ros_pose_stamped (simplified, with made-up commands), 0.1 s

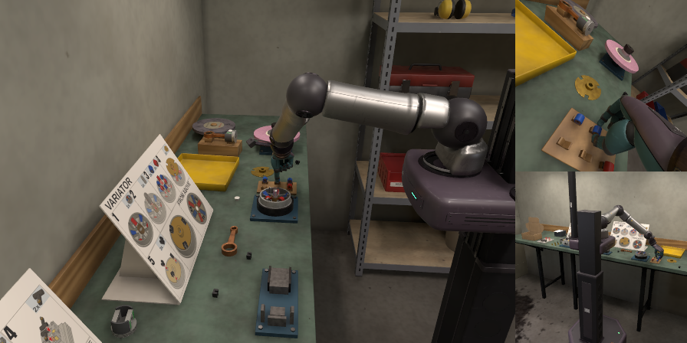R 486 -393 35, 0 0 -100, 0 -100 0, 7, tips 15 31 125, 15 63 126, 7 43 74, -10 40 66, -21 39 60. Base. Camera 443 925 709, 8 -89 -44, -100 -9 0
pose: {position: {x: 0.4860, y: -0.3932, z: 0.0351}, orientation: {x: 1.000, y: -0.001, z: 0.001, w: 0.002}}
gripper: {position: 0.0066}
thumb: {thumb_x: 0.0150, thumb_y: 0.0313, thumb_z: 0.1250}
index: {index_x: 0.0154, index_y: 0.0626, index_z: 0.1257}
middle: {middle_x: 0.0066, middle_y: 0.0433, middle_z: 0.0739}
ring: {ring_x: -0.0096, ring_y: 0.0404, ring_z: 0.0662}
little: {little_x: -0.0210, little_y: 0.0389, little_z: 0.0597}
base: {forward: 0.0000, left: 0.0000, turn_left: 0.000}

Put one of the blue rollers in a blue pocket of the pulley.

gripper: {position: 0.0022}
thumb: {thumb_x: 0.0150, thumb_y: 0.0333, thumb_z: 0.1240}
index: {index_x: 0.0154, index_y: 0.0606, index_z: 0.1247}
middle: {middle_x: 0.0065, middle_y: 0.0432, middle_z: 0.0739}
ring: {ring_x: -0.0097, ring_y: 0.0405, ring_z: 0.0656}
little: {little_x: -0.0208, little_y: 0.0389, little_z: 0.0597}
